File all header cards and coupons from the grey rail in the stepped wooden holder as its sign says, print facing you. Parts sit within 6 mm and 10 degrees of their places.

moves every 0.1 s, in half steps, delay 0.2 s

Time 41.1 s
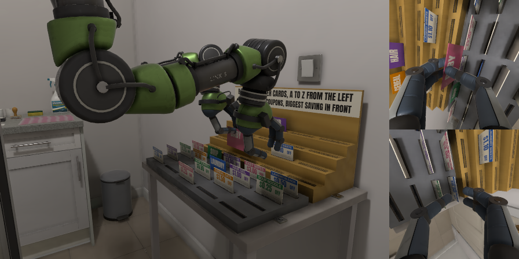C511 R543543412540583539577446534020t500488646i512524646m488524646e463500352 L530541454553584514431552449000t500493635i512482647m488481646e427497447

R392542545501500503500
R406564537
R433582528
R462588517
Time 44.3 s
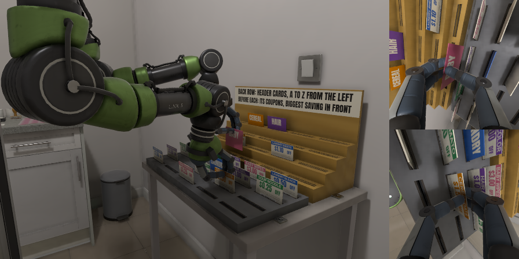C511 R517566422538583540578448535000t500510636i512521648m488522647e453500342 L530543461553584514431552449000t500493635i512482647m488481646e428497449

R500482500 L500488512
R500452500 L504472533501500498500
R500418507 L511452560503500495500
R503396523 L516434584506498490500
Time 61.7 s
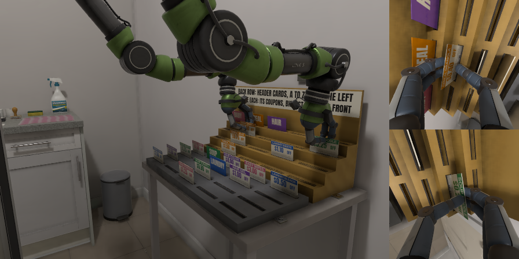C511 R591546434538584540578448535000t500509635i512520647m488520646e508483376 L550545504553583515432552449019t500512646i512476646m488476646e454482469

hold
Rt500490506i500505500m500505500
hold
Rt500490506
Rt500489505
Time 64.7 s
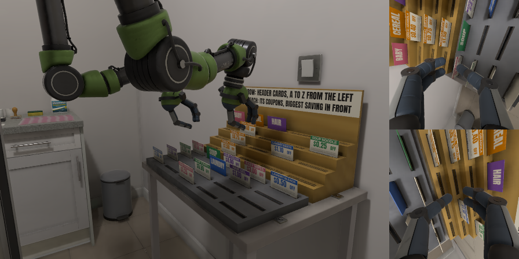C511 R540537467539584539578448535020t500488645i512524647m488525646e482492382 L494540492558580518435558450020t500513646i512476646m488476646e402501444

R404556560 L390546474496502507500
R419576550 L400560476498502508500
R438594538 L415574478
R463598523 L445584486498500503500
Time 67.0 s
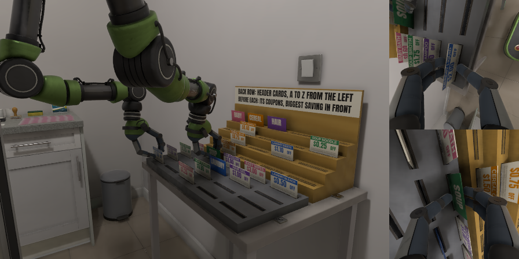C511 R515566484538584539578448535020t500488645i512524647m488525646e476490390 L464566485553584514431552449019t500513646i512476646m488476646e385497427

Lt500490494
Lt500491495
Lt500492495
hold
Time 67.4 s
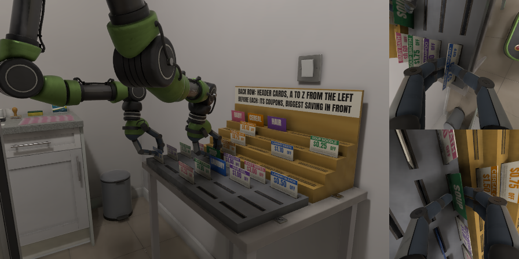C511 R515566484538584539578448535020t500488645i512524647m488525646e476490390 L464566485553584514431552449002t500499639i512480646m488480646e385497427

R498498499 Lt500496498
Lt500495498m500502500
Lt500495499i500501500m500503501
Lt500495499i500502500
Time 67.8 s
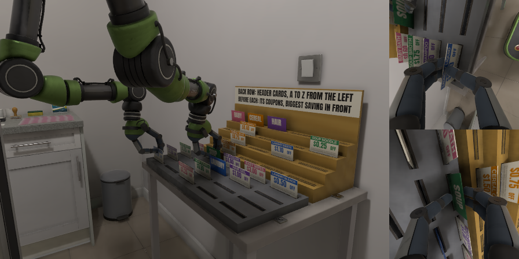C511 R515566484538584539578448535020t500488645i512524647m488525646e476490390 L464566485553584514431552449000t500493636i512480647m488479646e385497427

R499498497 Lt500497499i500503499m500504500
Lt500499499i500505499m500506499
Lt500500498i500507498m500506498
Rt500511495i500495499m500495500 Lt500503499i500508498m500505498
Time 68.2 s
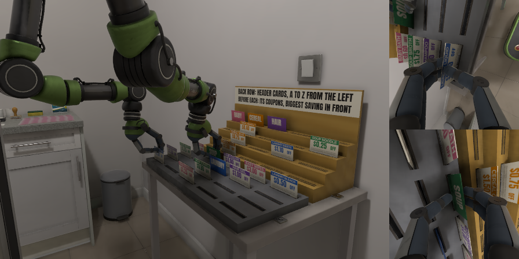C511 R515566484538584539578448535020t500488645i512524647m488525646e476490390 L464566485553584514431552449000t500490636i512479647m488479648e385497427

hold
Rt500511495i500496500
Rt500509495 Lt500498500i500498500m500499500
Rt500508496 Lt500496501i500496500m500497500
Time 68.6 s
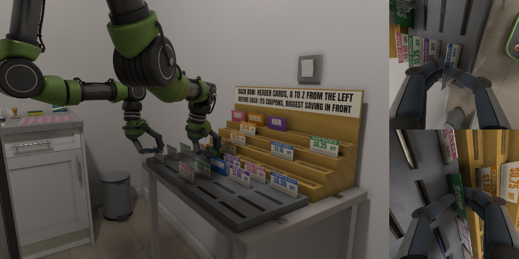C511 R515566484538584539578448535009t500496642i512521646m488522646e476490390 L464566485553583514431552449000t500494636i512482647m488482647e385497427

Rt500507496 Li500495500m500496500
Rt500504498 Lt500496500m500497499
Rt500504498 Li500500499m500500498
Rt500505498m500499500 Lt500501499i500504499m500504499
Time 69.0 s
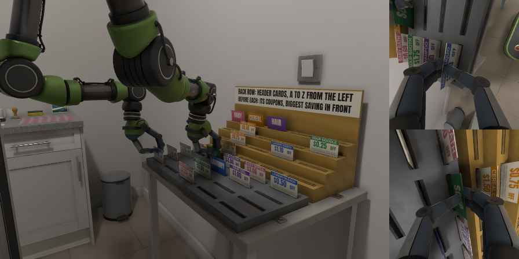C511 R515566484538584539578448535000t500506637i512520647m488520647e476490390 L464566485553584514431552449000t500491636i512477647m488478647e385497427

Rt500506498i500499499m500498500
Ri500498499m500497500
Rt500503498i500496498m500495499
Rt500501498i500494498m500493498
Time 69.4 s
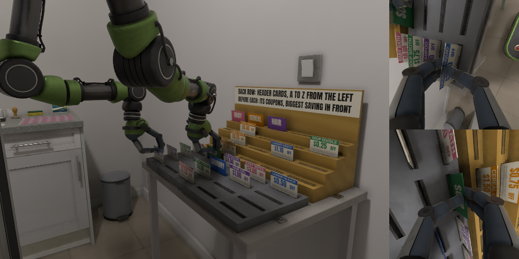C511 R515566484538584539578448535000t500510636i512521647m488521647e476490390 L464566485553584514431552449000t500491636i512478646m488479646e385497427

Rt500499498i500493498m500493498
R499494497t500498499m500493498 L499494497
R499466497 L499468497
R502434497 L500434496
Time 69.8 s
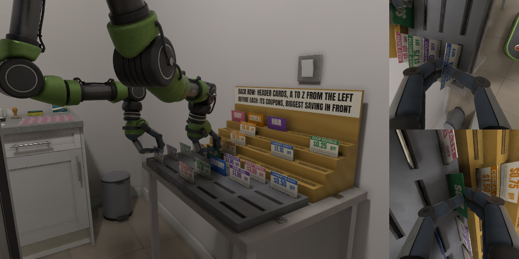C511 R515566484538584539578448535000t500508635i512519646m488519647e476490390 L464566485553584514431552449000t500492636i512479646m488479646e385497427

R513402489 L514400492
R530386481 L533384483501500498500
R556388468501500498500 L566394471502498497500
R579400456 L593414460503498495500
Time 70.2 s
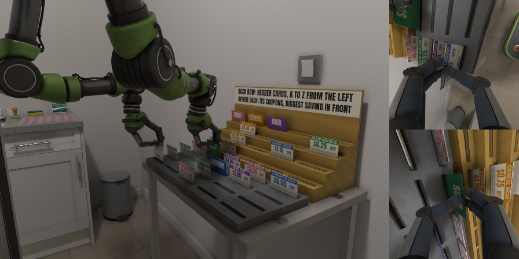C511 R516555483538584540578448535000t500506635i512518646m488518646e475491387 L465554485553584514431552449000t500492636i512479646m488479646e384497427

R598418448501500498500 L616442450503500495500
R608432443501500498500 L626462444503500495500
R613444439502500497500 L632480441
R615452435 L632492441498500499500
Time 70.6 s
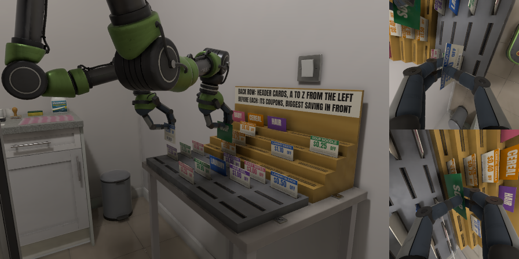C511 R527540478539583540577447535000t500506635i512518646m488518646e479491385 L478542479555582516433554450000t500492636i512479646m488479646e386499435

R618460435500500496500 L633502439
R619464436 L632508441496502502500
R622470435502502497500 L632514441498502503500
R620476434 L631518443498502503500
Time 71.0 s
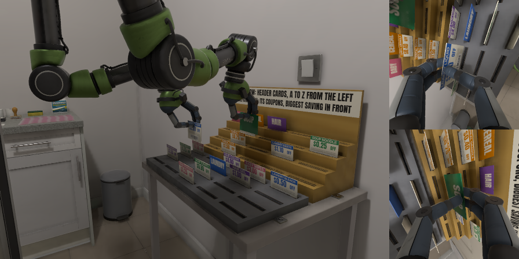C511 R549530466540582541576446535000t500506635i512518646m488518646e488490383 L503540469555582516433555449000t500492636i512479646m488479646e405501445

R622480435502500497500 L631522443
R621486432500500496500 L629526443
R621490432 L629530443497500501500
R620498434 L626534444
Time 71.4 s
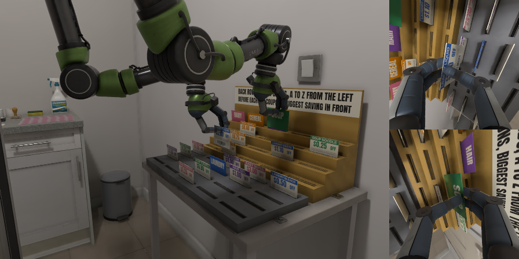C511 R570527456541581542576444534000t500506635i512518646m488518646e498486382 L526543459553583515432553450000t500492636i512479646m488479646e426498448

R616506436502500497500 L621536448
R609516441 L610538451
R583526454 L585538462
R553532469 L557534473
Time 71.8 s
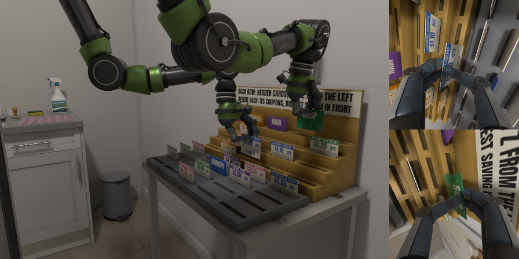C511 R591527445542580543575443534000t500506635i512518646m488518646e509480380 L548550450553584515432552449000t500492636i512479646m488479646e446490446

R523524485499502497500 L528522488
R506512494
hold
hold
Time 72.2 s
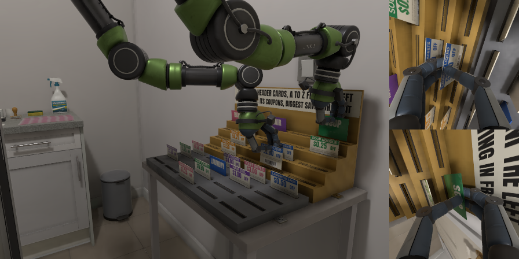C511 R600532439542580543575442533000t500506635i512518646m488518646e513478380 L558555446553584515431552449000t500492636i512479646m488479646e454486445

hold
hold
hold
L498498499
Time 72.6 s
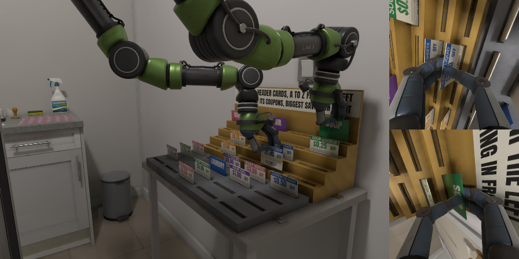C511 R600532439543580542574442533000t500506635i512518646m488518646e513478380 L558555446553584514432552449000t500492636i512479646m488479646e454485445

R495496501
hold
hold
hold
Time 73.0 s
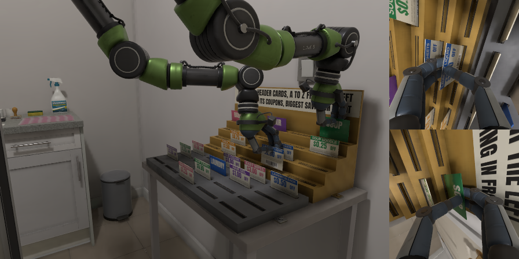C511 R600532439543580542574442533000t500506635i512518646m488518646e513478380 L558555446553584514432552449000t500492636i512479646m488479646e454485445

R497498501
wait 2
R500498500 L497502501
R503500499 L498508499501500498500
R503502499 L498516499
R500506500 L498520499
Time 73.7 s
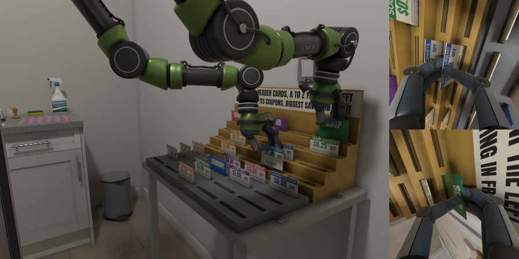C511 R600532440543580542574442533000t500506635i512518646m488518646e513477380 L558556446553584514432552449000t500492636i512479646m488479646e455485445

R498512499 L497524501
R497520501 L497526501
R497524501 L497520501
R497526501
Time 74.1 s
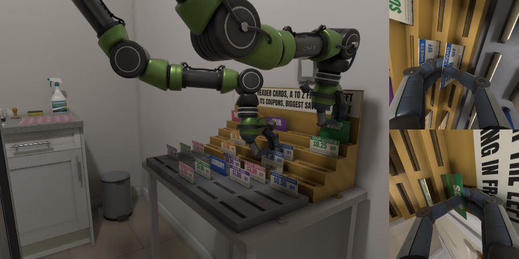C511 R601534440543580542575442533000t500506635i512518646m488518646e514477380 L558559446553583515432553449000t500492636i512479646m488479646e455485445

R496518500
hold
hold
hold
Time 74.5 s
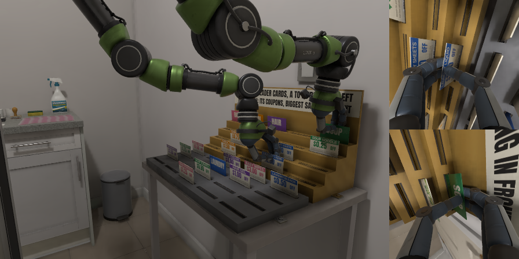C511 R601538440543580542574442533000t500506635i512518646m488518646e514477380 L558562446554583515432553449000t500492636i512479646m488479646e456484445

hold
Lt500510506i500495500m500495500
hold
Lt500510506
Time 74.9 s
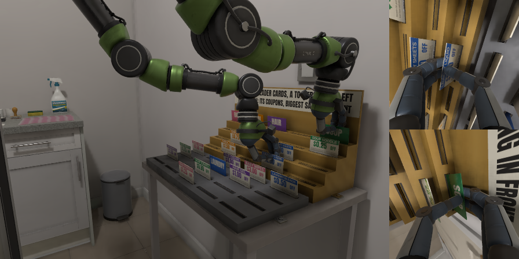C511 R601538440543580542574442533000t500506635i512518646m488518646e514477380 L558561446554583515432553449000t500492636i512479646m488479646e456484445

Lt500511505i500499500
Lt500510504m500501500
Lt500509503i500501500m500501500
Lt500505501
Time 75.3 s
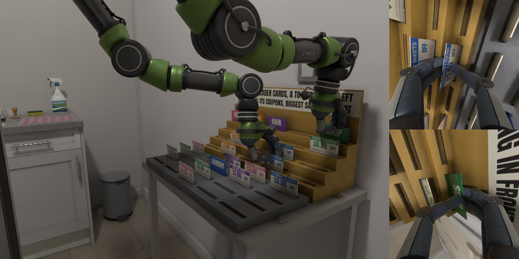C511 R601538440543580542574442533000t500506635i512518646m488518646e514477380 L558561446553583515432553449014t500506644i512475647m488475646e456484445

hold
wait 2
Rt500490506i500504499m500504499
hold
Rt500490506
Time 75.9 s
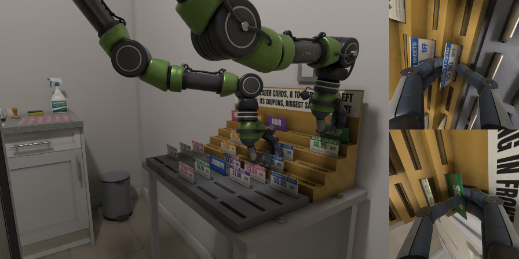C511 R601538440543580542574442533000t500506635i512518646m488518646e514477380 L558561446554583515432553449020t500512645i512475646m488475646e456484445

Rt500489505i500506501m500506501
Rt500489504i500504501m500504501
Rt500492503i500502501
Rt500497502
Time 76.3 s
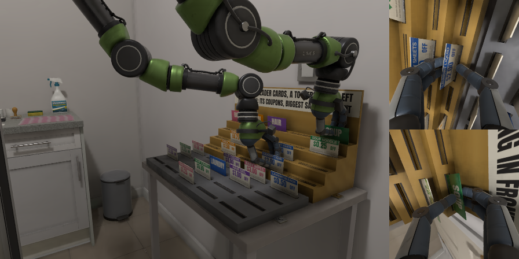C511 R601538440543580542574442533014t500492643i512523646m488523646e514477380 L558561446553583515432553449020t500512645i512475646m488475646e456484445

Rt500500501
hold
hold
R497470501 L496470500
R489444498 L489442498
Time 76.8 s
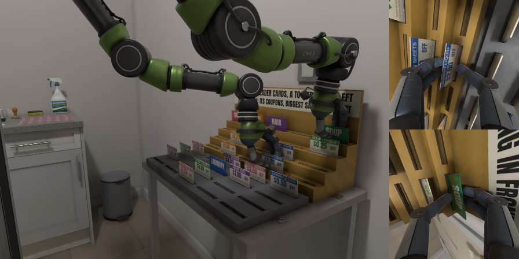C511 R601538440543580542574442533020t500487646i512524646m488524646e514477380 L558561446553583515432553449020t500512645i512475646m488475646e456484445

R455440494 L460434497
R412460488499500502500 L423444492
R379484484 L393460488
R367502482498500503500 L380468487
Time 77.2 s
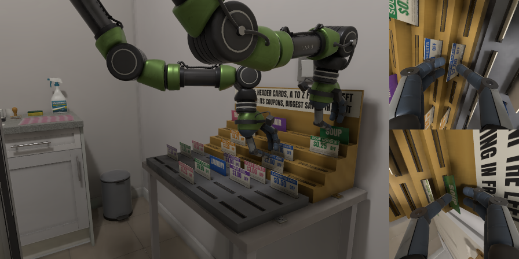C511 R596530439543580542575442533020t500487646i512524646m488524646e509481378 L553553445553583515432553449020t500512645i512475646m488475646e448489445

R364516483 L377476488
R367524482498500503500 L380482487
R368532483498498503500 L380486487
R371536482498498503500 L380490487
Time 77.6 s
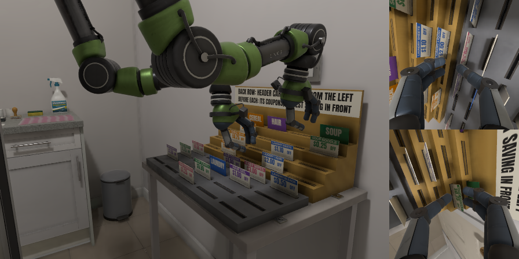C511 R576531436542581541575443533020t500487646i512524646m488524646e496490373 L536548443554583515432553449020t500512645i512475646m488475646e434495445

R371542482498500503500 L378496486
R371546482500500504500 L378500486
R376554482500500504500 L378510486
R382564484498500503500 L383520486
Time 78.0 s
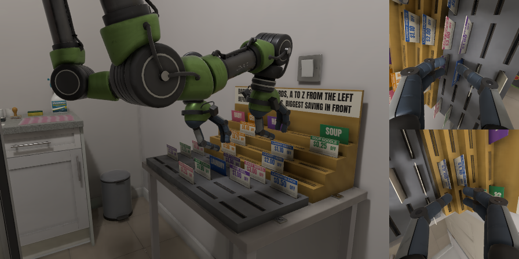C511 R552539433540582540576445534020t500487646i512524646m488524646e476498363 L513547441554583515432553449020t500512645i512475646m488475646e409500445

R395578485498500503500 L394540486499500502500
R413592486 L411560489
R445596491 L445576495
R474590496 L474582501
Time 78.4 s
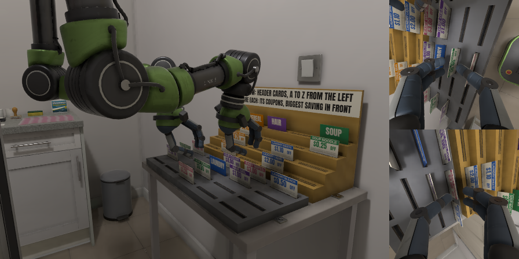C511 R533551430539583540577447535020t500487646i512524646m488524646e464500354 L495553438553583514432552449020t500512645i512475646m488475646e391500446

R491568499 L491568499
R495548497 L494546499
L493524496
R495510497
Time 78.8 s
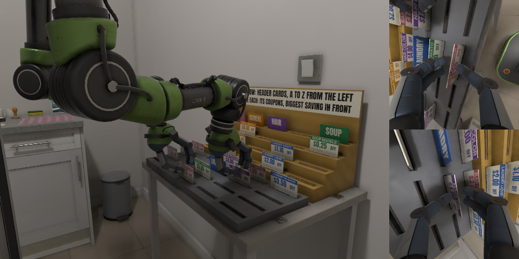C511 R530564430539583540578447535020t500487646i512524646m488524646e462500353 L492564438553584514432552449020t500512645i512475646m488475646e388499446

hold
hold
hold
hold
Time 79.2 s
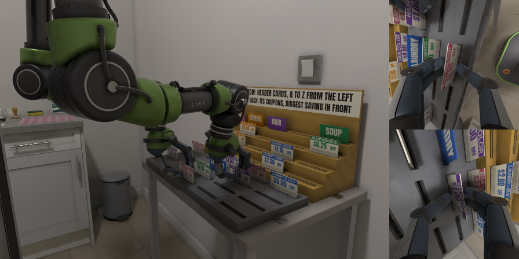C511 R530566430539583540578447535020t500487646i512524646m488524646e462500352 L491566438553584514432552449020t500512645i512475646m488475646e388499446

hold
hold
R499498497 L498498499
hold
hold
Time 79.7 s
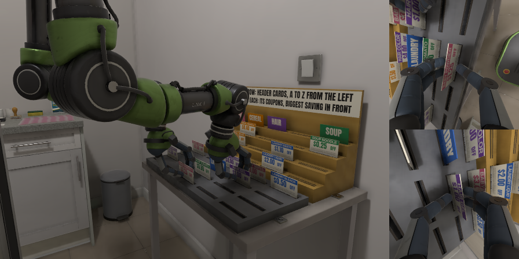C511 R530566430538583540578448535020t500487646i512524646m488524646e462500352 L491566438553584514432552449020t500512645i512475646m488475646e388499446

hold
Lt500492497i500505500m500505500
Lt500489495
Lt500489495
Lt500490494
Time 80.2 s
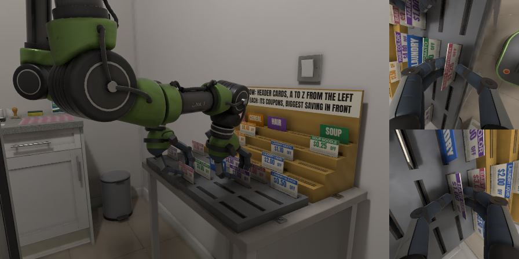C511 R530566430538583540578448535020t500487646i512524646m488524646e462500352 L491566438553584514432552449010t500506643i512479646m488479646e388499446

Lt500491495
Lt500492496
hold
Lt500496498
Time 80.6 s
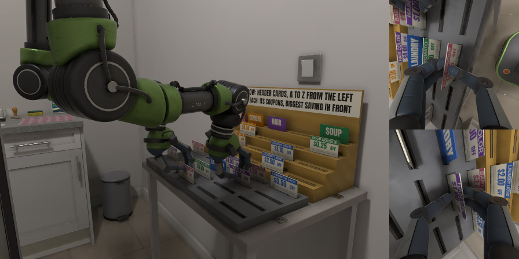C511 R530566430539583540578447535020t500487646i512524646m488524646e462500352 L491566438553584514432552449000t500495637i512480646m488480646e388499446

Lt500495498i500501500
Lt500495498i500502500m500502500
Li500503500
Lm500504500
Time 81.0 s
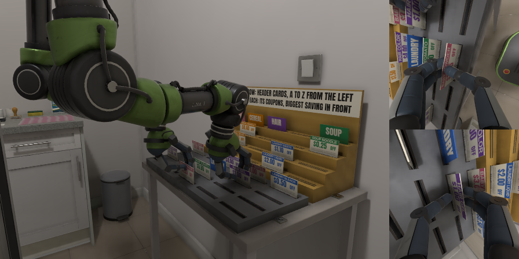C511 R530566430539583540578448535020t500487646i512524646m488524646e462500352 L491566438553584514432552449000t500491636i512479647m488479647e388499446

Lt500499499i500506499m500506499
Lt500500499i500506498
Rt500511495i500496500m500495500
hold
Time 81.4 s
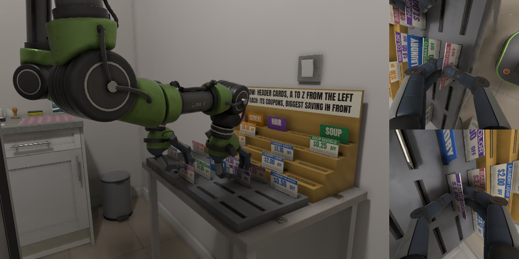C511 R530566430539583540578447535020t500487646i512524646m488524646e462500352 L491566438553584514432552449000t500491636i512480647m488480647e388499446

Rt500511495i500496500
Rt500510494
Rt500509495
Rt500507496
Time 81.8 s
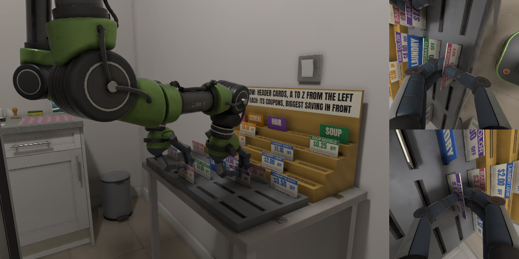C511 R530566430539583540578447535004t500499641i512520646m488520646e462500352 L491566438553584514432552449000t500492636i512481647m488481647e388499446

hold
Rt500505498
Rt500506498i500499501
Rt500506498i500498501m500499500
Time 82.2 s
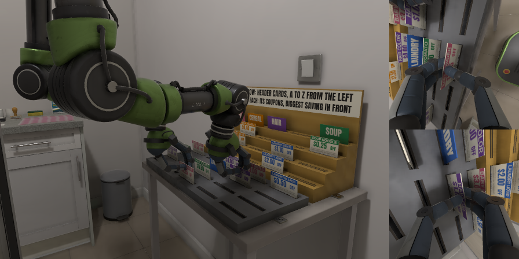C511 R530566430539583540578447535000t500507636i512520646m488520647e462500352 L491566438553584514432552449000t500492635i512481647m488481647e388499446

Ri500496501m500497500
Rt500502498i500494499m500495499
Rt500500498m500493499
Rt500497499i500496498m500492498
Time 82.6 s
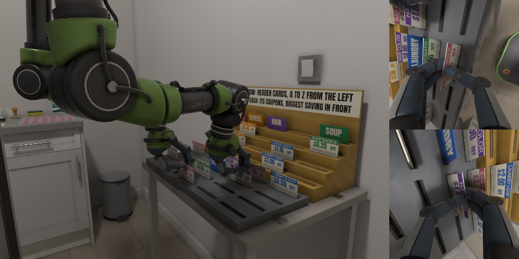C511 R530566430539583540578447535000t500510636i512521648m488522647e462500352 L491566438553584514432552449000t500492635i512481647m488481647e388499446

R498494499 L498494499
R498470499 L498468499
R500442500 L499436502
R504422509t500503501i500502499m500503499 L506406513
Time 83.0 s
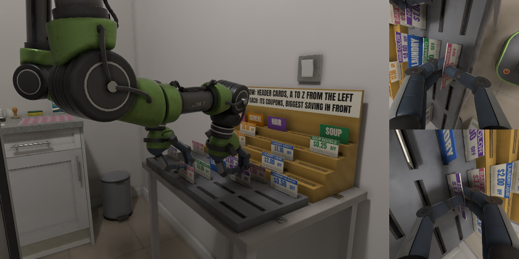C511 R530564430538583540578448535000t500506635i512519647m488518647e462501352 L491564438553584514432552449000t500492636i512481647m488481647e388499446

R511418520t500504500i500503499m500504499 L512394530
R523426537t500504500m500504499 L523402555501500498500
R532434549t500503501 L532418579
R538444557t500500501i500497499m500498500 L540438598504500498500
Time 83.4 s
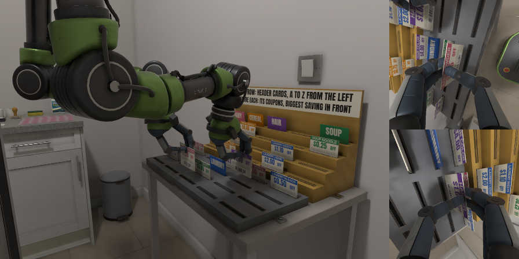C511 R532552432539583540578447535000t500510635i512522646m488522646e464500355 L493548442553583514432552449000t500492636i512481647m488481647e389500445

R540450563t500497502i500495500m500496501 L545454608505498496500
R542454567 L545468613505498496500
R542458567 L544476614503498495500
R544462568 L546484615503498495500
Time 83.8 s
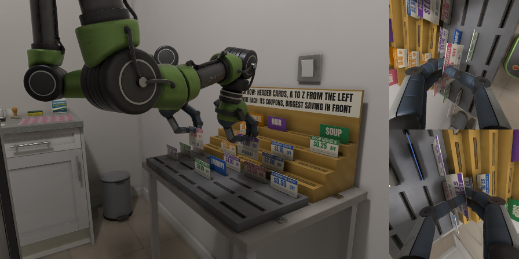C511 R539543443538583540578448535000t500509637i512521647m488522647e472499364 L500540460555582515433554450000t500492636i512481647m488481647e398500444

R545466569 L548490616
R544468570 L548496616
R546472571 L548500619
R546476571 L547504618502500501500
